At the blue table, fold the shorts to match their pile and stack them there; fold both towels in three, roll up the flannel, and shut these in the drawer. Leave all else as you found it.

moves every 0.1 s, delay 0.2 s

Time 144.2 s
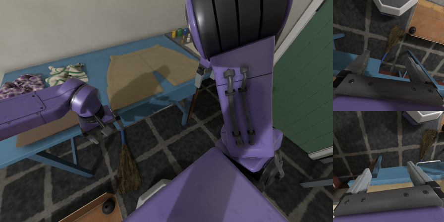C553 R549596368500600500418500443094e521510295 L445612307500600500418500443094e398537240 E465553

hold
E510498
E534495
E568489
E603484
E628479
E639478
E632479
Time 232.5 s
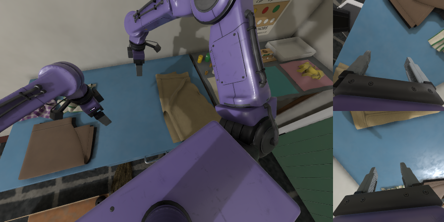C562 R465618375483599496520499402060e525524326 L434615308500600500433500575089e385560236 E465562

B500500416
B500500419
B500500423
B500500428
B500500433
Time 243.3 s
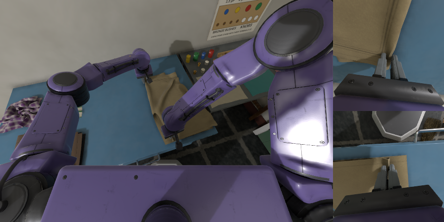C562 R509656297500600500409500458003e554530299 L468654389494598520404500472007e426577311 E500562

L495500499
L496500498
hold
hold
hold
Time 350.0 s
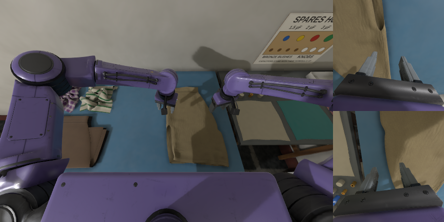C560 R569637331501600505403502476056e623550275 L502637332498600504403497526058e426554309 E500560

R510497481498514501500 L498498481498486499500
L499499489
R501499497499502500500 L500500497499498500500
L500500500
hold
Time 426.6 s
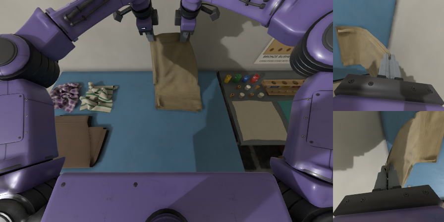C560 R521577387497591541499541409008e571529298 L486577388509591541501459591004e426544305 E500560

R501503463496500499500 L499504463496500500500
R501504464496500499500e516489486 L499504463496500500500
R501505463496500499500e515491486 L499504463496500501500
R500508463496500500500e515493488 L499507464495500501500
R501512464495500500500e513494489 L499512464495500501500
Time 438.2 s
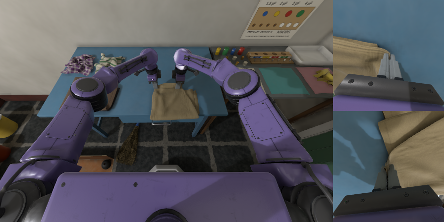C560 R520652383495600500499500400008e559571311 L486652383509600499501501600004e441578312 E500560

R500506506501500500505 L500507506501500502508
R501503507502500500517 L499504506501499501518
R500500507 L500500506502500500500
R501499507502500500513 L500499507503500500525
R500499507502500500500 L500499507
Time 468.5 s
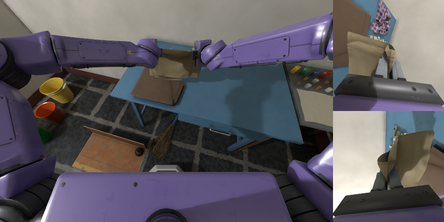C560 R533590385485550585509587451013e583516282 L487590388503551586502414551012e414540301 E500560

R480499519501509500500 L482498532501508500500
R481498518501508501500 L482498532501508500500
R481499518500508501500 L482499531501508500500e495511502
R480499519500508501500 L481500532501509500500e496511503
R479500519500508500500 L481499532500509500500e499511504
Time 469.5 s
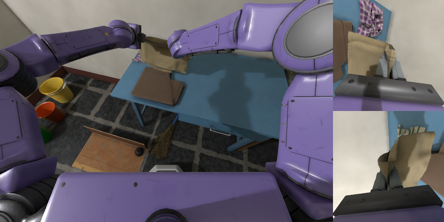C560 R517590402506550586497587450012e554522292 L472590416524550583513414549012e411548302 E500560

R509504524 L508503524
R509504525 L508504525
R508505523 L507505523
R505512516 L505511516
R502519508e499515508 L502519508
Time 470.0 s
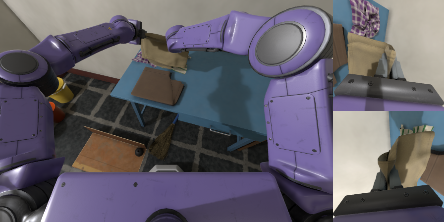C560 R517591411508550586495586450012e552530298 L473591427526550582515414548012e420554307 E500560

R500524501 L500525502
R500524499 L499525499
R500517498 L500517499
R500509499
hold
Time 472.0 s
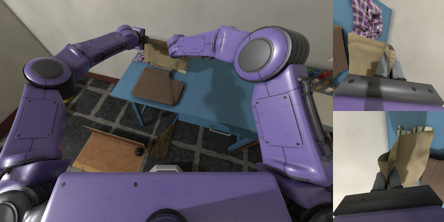C560 R519601416508550586495587450012e551537302 L474601431525550583515413548012e426560310 E500560

hold
hold
hold
hold
hold
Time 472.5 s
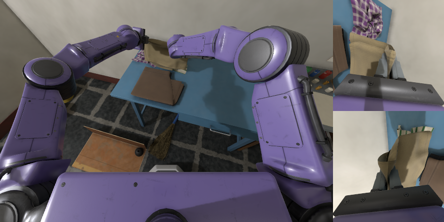C560 R519601416508550586495587450012e551537302 L474601431525550583515413548012e426560310 E500560

hold
hold
hold
hold
hold
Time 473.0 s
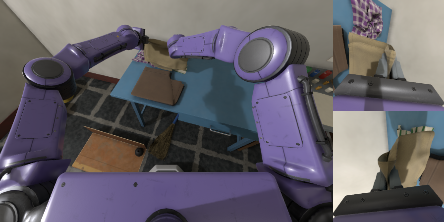C560 R519601416508550586495587450012e551537302 L474601431525550583515413548012e426560310 E500560

hold
hold
hold
hold
hold
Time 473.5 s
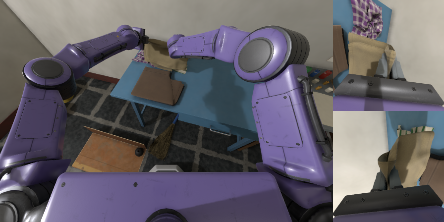C560 R519601416508550586495587450012e551537302 L474601431525550583515413548012e426560310 E500560

hold
hold
R499505497 L498505497
R498510493 L496510493500501500500e489503498
R496511487 L494511487
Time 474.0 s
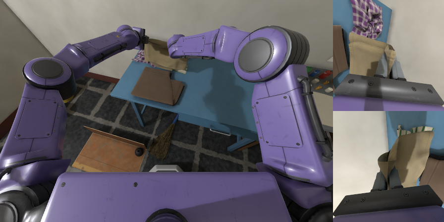C560 R519601416508550586495587450012e551537302 L474601431525550583515413548012e426560310 E500560

R494508482 L493508482
R493504478 L493504478
R493504476 L494504476
R494506477e498490493 L494506477
R494510478 L494511478
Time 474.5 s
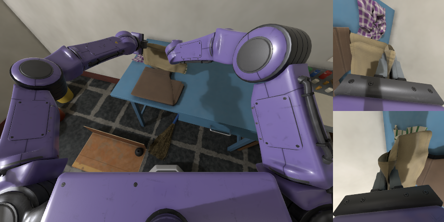C560 R517605410508550586495587450012e549535300 L472605426526550582515413548012e420558308 E500560

R494513479 L493514479
R494514479 L493515479
R494513479 L493513480
R494512480 L494511480
R494511480e503499500 L495510481
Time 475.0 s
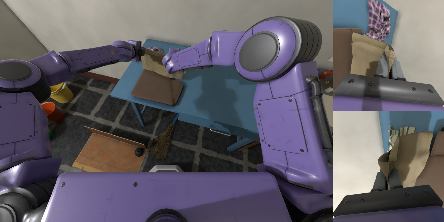C560 R514610401508550586495587450012e547532298 L469610417526550582515413548012e410558304 E500560

R495511481e509501503 L495510481
R495510481e509501504 L494511481
R495511482 L494510482
R495511482 L495511482
R494512482 L495512483
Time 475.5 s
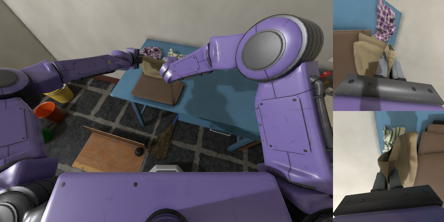C560 R511614393508550586495587450012e548531298 L467615409526550582515414548012e402561301 E500560

R495513482 L494514483
R495514483 L495513483
R496514483e502506504 L495514483
R495514483e508508507 L495514483
R496513483e508508507 L495513484
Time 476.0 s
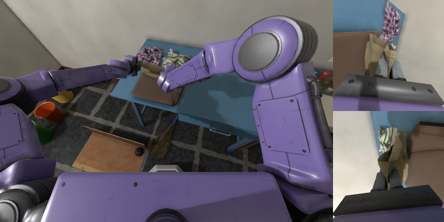C560 R509620386508550586495587450012e546532298 L464620401526550582515413548012e397565297 E500560

R495514484 L495514484501500500500
R495515484 L495515484
R495518484501500500500e498512506 L495518484502500500500
R495519483502500500500e503516509 L495519484
R496521484e502518510 L496521484502500499500
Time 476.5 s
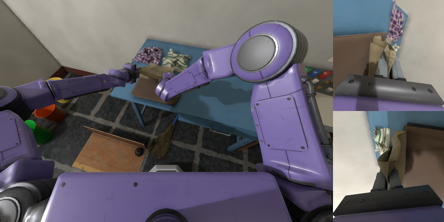C560 R507626379508550586495587450012e547535300 L462626394526550583515413547012e392569294 E500560

R496520485502500501500e497516507 L496520485502500499500
R496519485502500500500e497516507 L496519485
R496513488502500500500e499514506 L496513489
Re501508504 L498506494501500500500
hold
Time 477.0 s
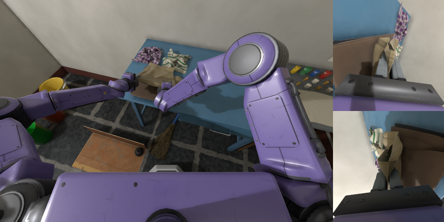C560 R505635372508548587495588452012e546541303 L460635388527547584514412545012e388576290 E500560

R501500500
hold
hold
hold
R500500499 L500501499
R500504497 L500504497e497511495
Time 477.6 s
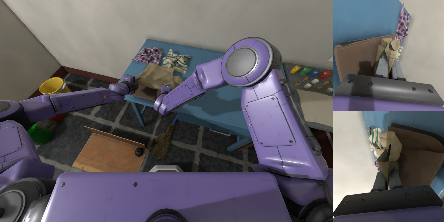C560 R504636371508547588496588453012e547543304 L460636386527547584514412545012e388577289 E500560

R499508494 L499508494e495522490
R498512491501500500500e497510503 L499511491501501500500e493533485
R497512490e499513504 L497512491e494539480
R497513490e502515506 L498512490502501500500e496543478
R498512491501500500500e503515506 L496512491e498543476
R498511492e501513505 L496511491e500539477
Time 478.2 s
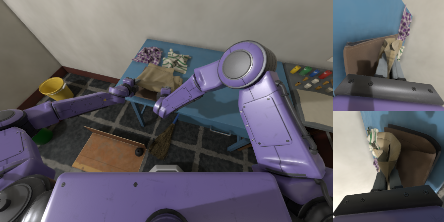C560 R504640369508546588496589454012e546546305 L460640384527546584514411544012e386586285 E500560

R497511491 L496511492e501534478
R497510491 L497510492e503530480
R497510491 L497510492e504526482
L497506494e503518487
Le502509493
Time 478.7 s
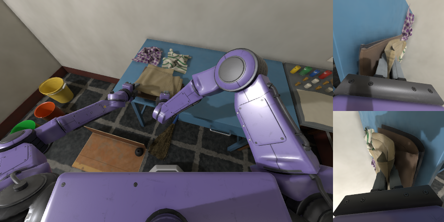C560 R502645365508545589496589455012e546551307 L458645381527546585514411543012e385602275 E500560

hold
hold
hold
R500500499
hold
hold
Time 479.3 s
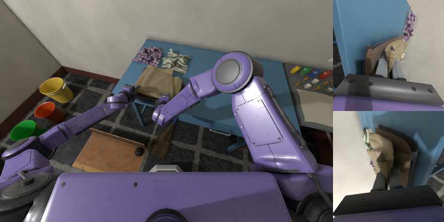C560 R502646364508545589496589455012e545553307 L457646379527545585514411543012e386607272 E500560

R501500499 L501500499
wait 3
R500498500500500500510 L500497501500499500510
R500496501500500500514 L501495502500499500515
R500496503 L501495503
R500495504500500500514 L501494504500500500513
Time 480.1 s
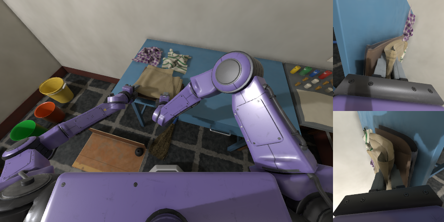C560 R502646364508545589496589455022e545552307 L458646379527545585514411543022e386607272 E500560

R500493504 L501494503
R499496503499500500500 L500496501500499500500
R498496497 L499496496499499501500
R497498488498500501500 L496497488498499501500
R497499481498500501500 L495498481498500501500
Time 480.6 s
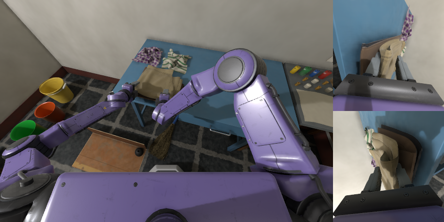C560 R502644364508545589496589455040e546551307 L458644380527545585514411543040e386606273 E500560

R496499479497500500500 L494499478497500501500
R496499479497500500500 L494500479
R496500479497501500500e498496498 L493501479497500501500
R496501479497501500500e499498499 L494501479497500500500
R497501479497500500500e499499499 L494500479497500501500
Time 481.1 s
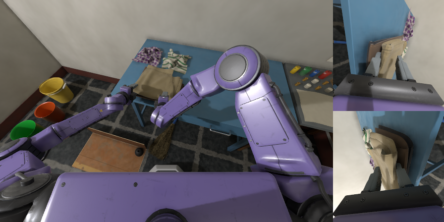C560 R501643358508549587496587452040e545548306 L456643373525548584515413546040e382603270 E500560

R496500479497500500500e505502502 L494500479497500501500
R497500480497500500500e508506504 L495500481497500501500
R498500486e510507505 L496500486
hold
hold
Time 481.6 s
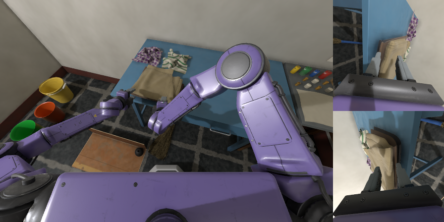C560 R499643349508552585495585448040e546548306 L453643364525552582515415550040e378599265 E500560

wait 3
R500500500
hold
hold
R504490502494501501503 L500490503494499501503
R508479504488501502507 L500479505489497503507
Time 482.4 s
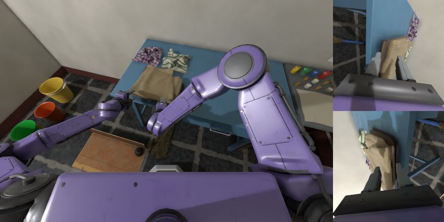C560 R499643347509553584495585447040e547549306 L453643363524553581516415551040e377598263 E500560

R512469505484501502500 L501469506484496504500
R512467504483501502503e544473494 L502468505483496505503
R512466503483501502500e543478493 L502467505482496504500
R510467504482502503500 L499468504482496504500
R508473505483502505500 L496473497481497504500
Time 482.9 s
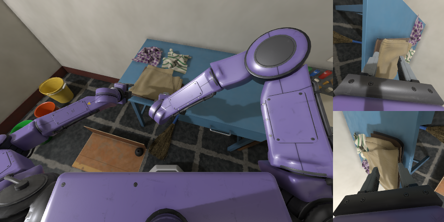C560 R502634348508567573492574433050e558541305 L452634365518567572517426565050e378594269 E500560

R506479506483502508500 L492479489481498504500e506489516
R505483506483502509500 L488483483480498504500e504489512
R504483506483502510500 L487484481480498504500
R504484505483502510500 L486485481479499504500
R504484505483503510500 L487485481479499504500
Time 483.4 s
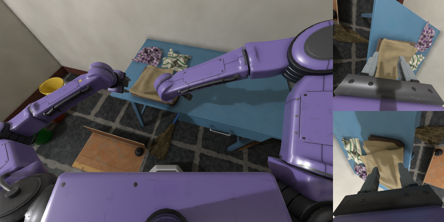C560 R505623351503584554484553417050e574537302 L450623362511585551517448583050e381589278 E500560

R504484505483503510500 L486485481479499504500
R503484505484502509500 L487484482480498504500
R503489504489501507500 L490489487486499503500
R501494502 L495494493
hold
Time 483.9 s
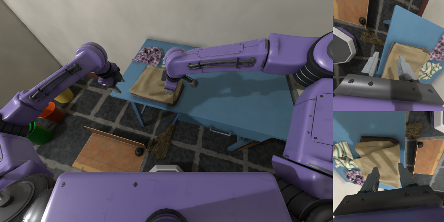C560 R507616353491594532475529407050e584539301 L444616354505597524519475595050e383582282 E500560

hold
hold
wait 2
L501501500
hold
hold
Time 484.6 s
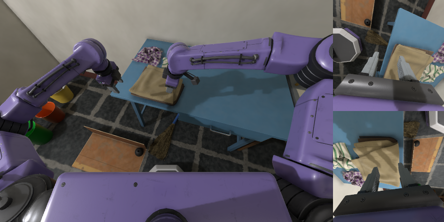C560 R507615353489595529475526407050e585540301 L443616353504598521519479596050e383581283 E500560

hold
hold
B500500496
B500500489
B500500480
R502500500 L501500501 B500500472
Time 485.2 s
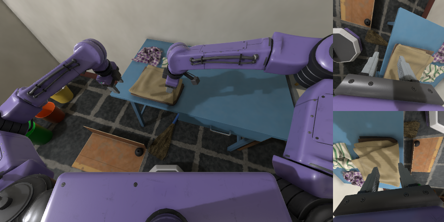C560 R507615353489595529475526407050e585540301 L443616353504598521519479596050e383581283 E500560

B500500464
L502500501 B500500456
B500500448
B500500441
R501500500 L501499500 B500500435
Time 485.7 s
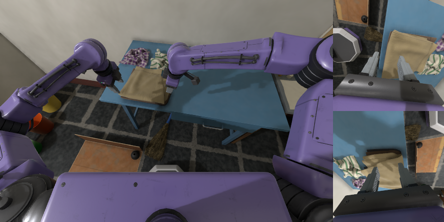C560 R507615353489595529475526407050e584540302 L444616353504598521519479596050e382581282 E500560

R501500500500501500500 B500500430
B500500425
R501499499 B500500420
B500500416
L501500500 B500500413
